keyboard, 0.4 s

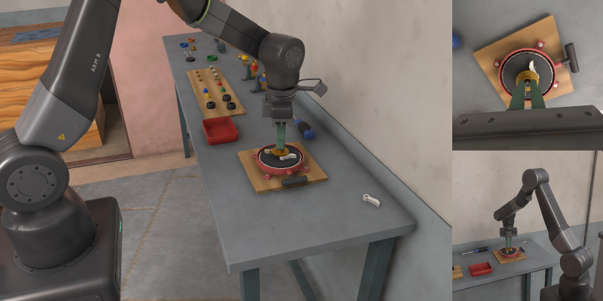R 106 466 762, 0 100 0, -10 0 -100, 10. Base. Camera 542, -3 53 84, 100 6 0

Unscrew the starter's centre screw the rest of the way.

> r2 q22 x3
